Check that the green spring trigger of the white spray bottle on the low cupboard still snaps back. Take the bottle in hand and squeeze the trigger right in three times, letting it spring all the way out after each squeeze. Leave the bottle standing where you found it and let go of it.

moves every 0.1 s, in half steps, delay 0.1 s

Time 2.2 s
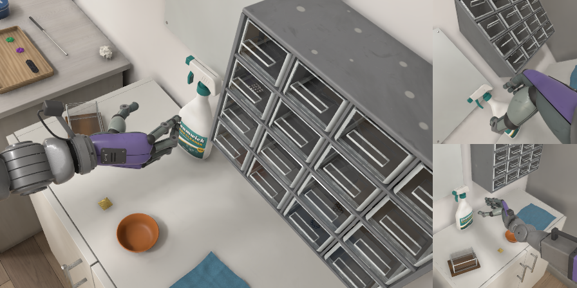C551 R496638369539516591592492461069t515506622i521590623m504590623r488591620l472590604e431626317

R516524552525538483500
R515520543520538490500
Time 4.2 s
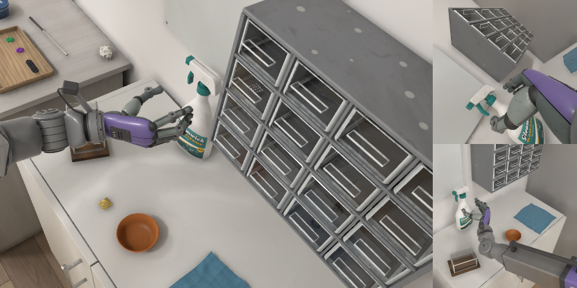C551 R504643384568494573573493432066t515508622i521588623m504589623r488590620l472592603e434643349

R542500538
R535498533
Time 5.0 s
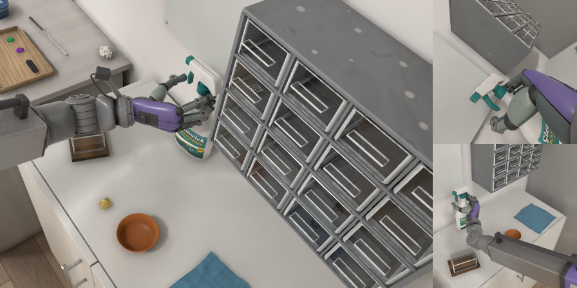C551 R515644395568494573573493432065t515507622i521587623m504587623r488589620l472589604e444644360

R499492497i500501500m500495500r500496500
Rt500502500m500495500r500496500l500501500
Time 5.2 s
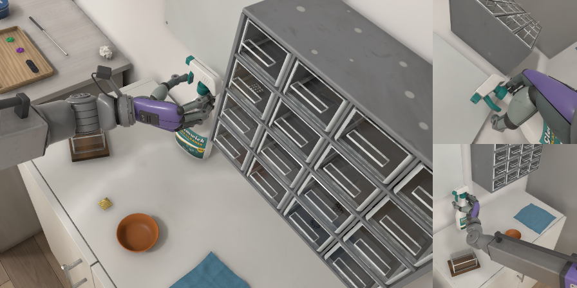C551 R515643395568494573573493432060t515510622i521585623m504584623r488586620l472587605e444644360

R498494499t500502500m500495500r500496500
R498496499t500503500m500500499r500496500
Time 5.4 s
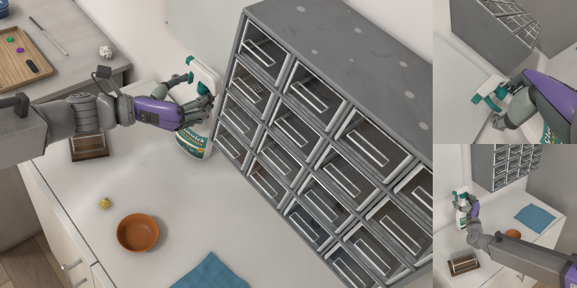C551 R515643395568494573573493432058t515512622i521587623m504582623r488583620l472588605e444643359

Rt500503500r500495500l500497501
Rm500501500r500495500l500496501
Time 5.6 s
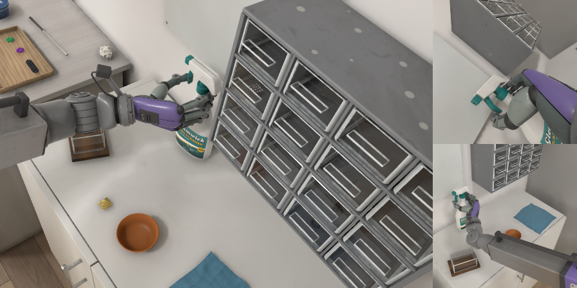C551 R515643395568494573573493432056t515513622i521587623m504581623r488582620l472588605e444643360

Rt500502500r500500499l500496501
Rr500501500l500496501
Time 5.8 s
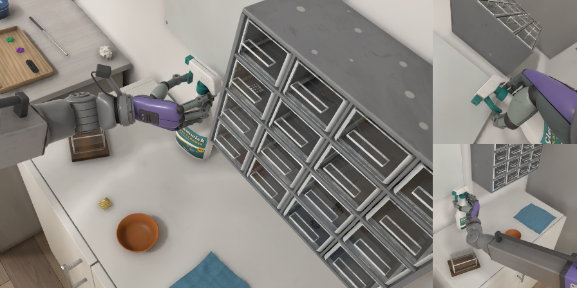C551 R515643395568494573573493432056t515514622i521587623m504582623r488581620l472584606e444643360

R498494499i500496500r500499500l500496501
R496486501497500497500t500503499i500495500m500498499r500499500l500503499
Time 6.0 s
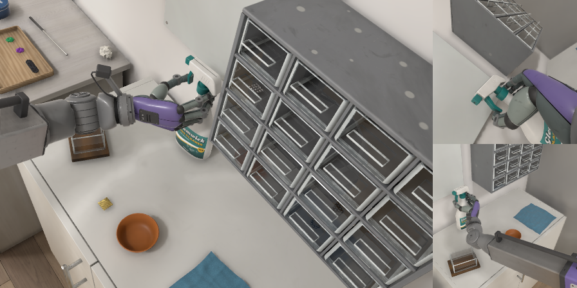C551 R515643395568494573573493432055t515515622i521587623m504583623r487583619l472584606e444643360

R492476504492500493500l500502499
R492466506489500488500t501504499
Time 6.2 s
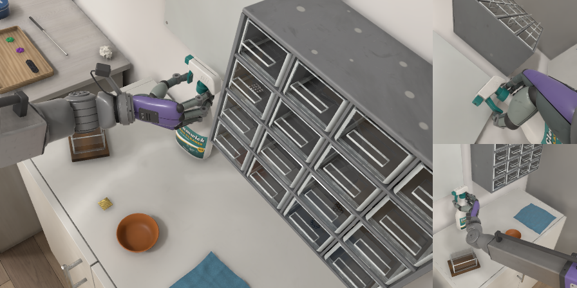C551 R514642395568494573573491432054t514515622i521584623m504582623r487582620l472584606e444643360

R492460506488500485500r500499500l500505499
R492460506489500488500l500506498
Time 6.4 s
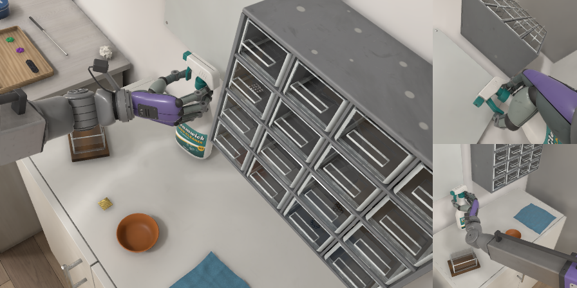C551 R514639396568494573572486432053t514514622i520584623m504581622r487581619l472585605e444642360

R492470504492500491500
R496480501496500494500l500502499
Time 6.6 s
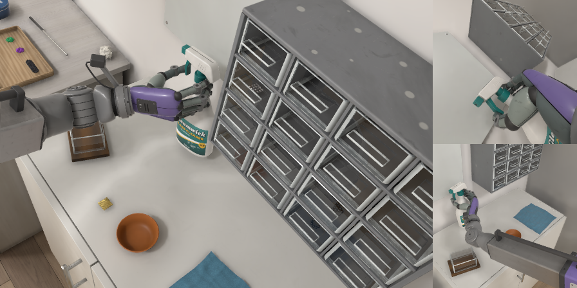C551 R513636397568494574572481433053t514514622i520584623m504581622r487581619l472590604e443640360

hold
hold
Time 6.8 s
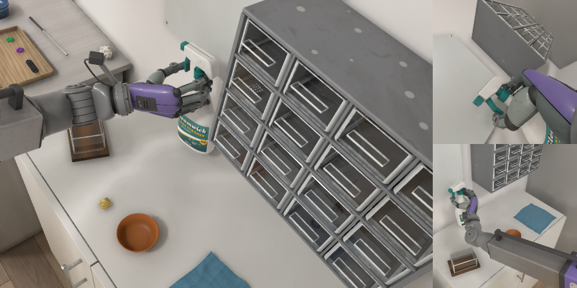C551 R513635397567494574571479433053t514514622i519584623m504581622r487581619l472591604e443639360

Rl500504499
Rt502508499i502497500m500498500r500499500l500505498
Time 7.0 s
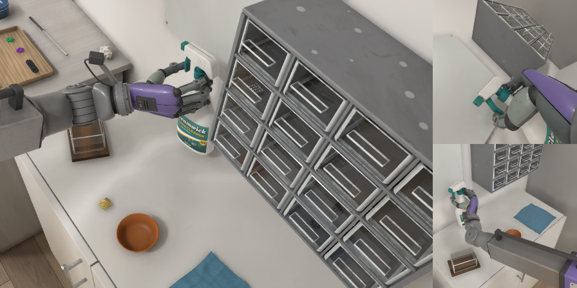C551 R513635397567494574571479433053t514514622i519584623m504581622r487581619l472591603e443639360

Rt503518497i502492500m500496500r500498500l500503499
Rt504529493i501485500m500492500r500496500
